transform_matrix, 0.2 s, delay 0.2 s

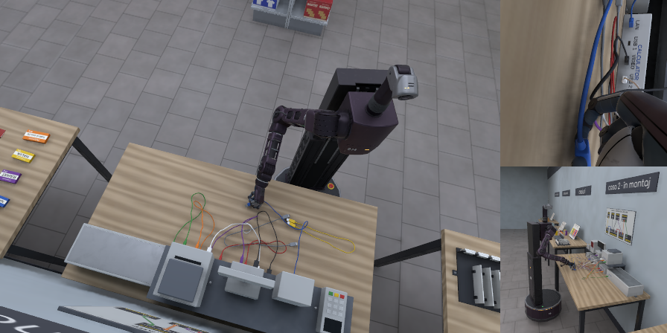R 249 -435 807, 26 -68 -69, 94 35 1, 3, tips 14 27 90, 22 49 91, 6 37 54, -9 35 48, -18 35 43. Base. Camera 710 -516 2210, -43 5 -90, 0 100 6
matrix: -0.237 0.936 0.259 0.249 0.648 0.351 -0.676 -0.435 -0.724 0.007 -0.690 0.807; gripper: 0.003; thumb: 0.014 0.027 0.090; index: 0.022 0.049 0.091; middle: 0.006 0.037 0.054; ring: -0.009 0.035 0.048; little: -0.018 0.035 0.043
base: 0.000 0.000 0.000

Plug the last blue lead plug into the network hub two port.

matrix: -0.242 0.936 0.254 0.248 0.651 0.351 -0.673 -0.435 -0.720 0.002 -0.694 0.803; gripper: 0.000; thumb: 0.018 0.049 0.076; index: 0.019 0.031 0.078; ring: -0.009 0.036 0.048; little: -0.018 0.035 0.044
